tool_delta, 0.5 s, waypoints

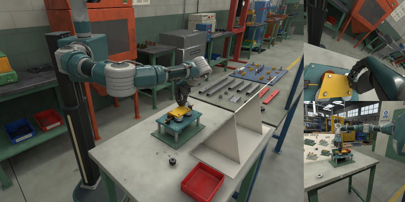R 131 423 795, 1 100 0, -36 0 93, 19, tips 15 28 124, 24 64 126, 6 61 125, -10 43 56, -22 42 51. Base. Camera 566, -1 46 89, 100 3 0

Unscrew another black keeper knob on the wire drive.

R504502499498501368485t506516496i498486495m499494497r500500500l500500500 B500500500
